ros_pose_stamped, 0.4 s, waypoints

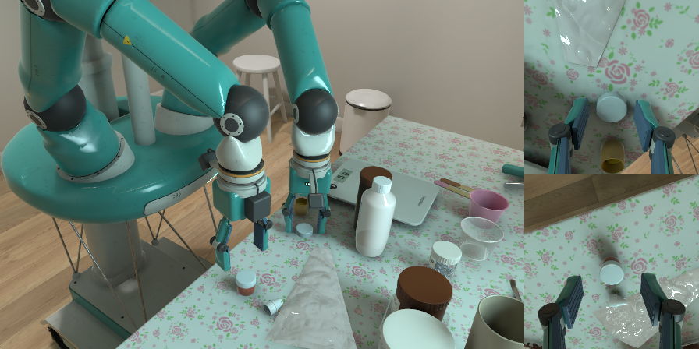R 522 -204 78, 0 0 -100, 26 97 0, 60. L 532 -24 21, 0 1 -100, -83 -56 0, 48. Camera 841 -608 543, -49 69 -53, 81 58 2
right_pose: {position: {x: 0.5216, y: -0.2041, z: 0.0779}, orientation: {x: -0.132, y: -0.991, z: -0.002, w: 0.001}}
right_gripper: {position: 0.0604}
left_pose: {position: {x: 0.5317, y: -0.0244, z: 0.0207}, orientation: {x: -0.882, y: 0.471, z: 0.003, w: 0.001}}
left_gripper: {position: 0.0485}

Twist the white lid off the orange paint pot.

right_pose: {position: {x: 0.5305, y: -0.2073, z: 0.0404}, orientation: {x: -0.132, y: -0.991, z: -0.002, w: 0.001}}
right_gripper: {position: 0.0524}
left_pose: {position: {x: 0.5317, y: -0.0275, z: 0.0522}, orientation: {x: -0.858, y: 0.503, z: -0.052, w: -0.090}}
